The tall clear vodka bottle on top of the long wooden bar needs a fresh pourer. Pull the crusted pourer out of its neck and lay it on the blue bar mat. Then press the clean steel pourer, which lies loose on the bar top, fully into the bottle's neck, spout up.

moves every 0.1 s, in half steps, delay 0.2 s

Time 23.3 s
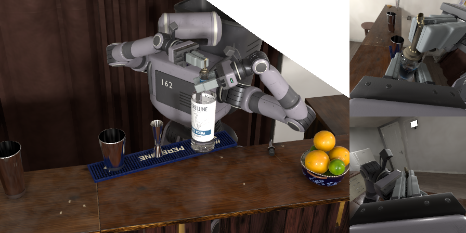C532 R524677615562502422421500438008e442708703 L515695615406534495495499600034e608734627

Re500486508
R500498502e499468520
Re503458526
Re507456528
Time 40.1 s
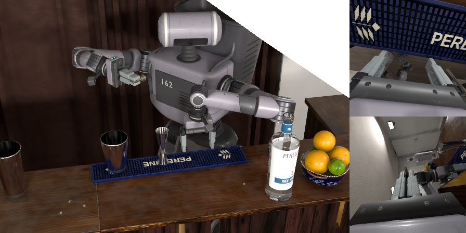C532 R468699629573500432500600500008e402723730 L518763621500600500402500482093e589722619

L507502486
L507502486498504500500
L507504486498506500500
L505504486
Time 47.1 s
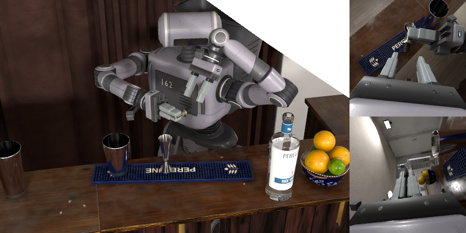C532 R503717600573500432499600500008e429730700 L513707615460582459429501570046e590708625

L498508496
L494516490500500500495
L489526483
L485532481500500500490
L483536479
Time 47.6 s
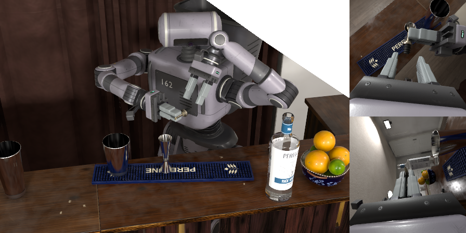C532 R503717600573500432499600500008e429730700 L513709614460582459429501570046e590709625

L483536479500500500488e504510496
L487528483
L491516490
L496508496
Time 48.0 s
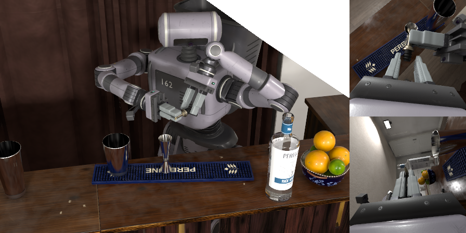C532 R503717600573500432499600500008e429730700 L509717609460582459429501570034e590712623

hold
L500500500
L500500500500500500466
hold
hold
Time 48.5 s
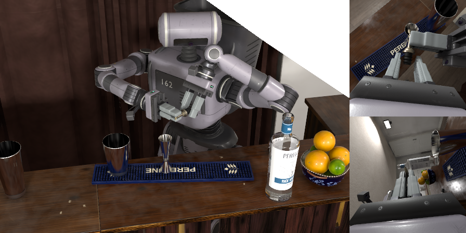C532 R503717600573500432499600500008e429730700 L508719608460582459429501570034e590713623

hold
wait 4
R500500500500500500530
hold
hold
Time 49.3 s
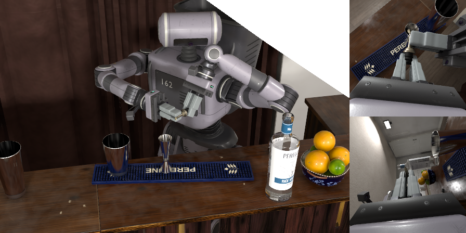C532 R503717600573500432500600500008e429730700 L508719608460582459429501570015e590713623

hold
hold
hold
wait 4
R498500504
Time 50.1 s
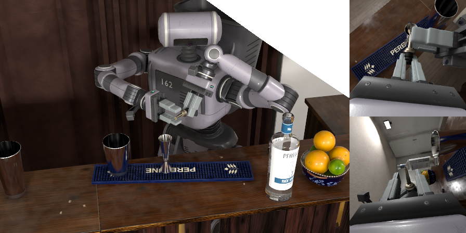C532 R503717600573500432499600500038e429730700 L508719608460582459429501570015e590713623

R491500512
R475498521 L504504500500498500500
R458494532 L512510499500496500500
R444482533500496500500 L530522497500490500500
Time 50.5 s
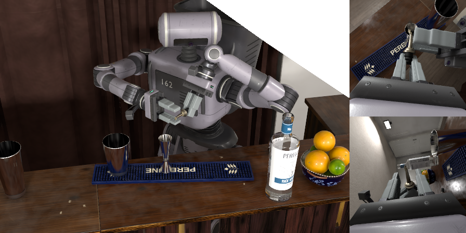C532 R501717602573500432500600500038e427730701 L508719608460582459429501570015e590713623

R433466527500494500500 L550538494500484500500
R427454518500492500500 L567550491500480500500
R425448514500492500500 L579560490500476500500
R429450511500492500500 L585564490500474500500
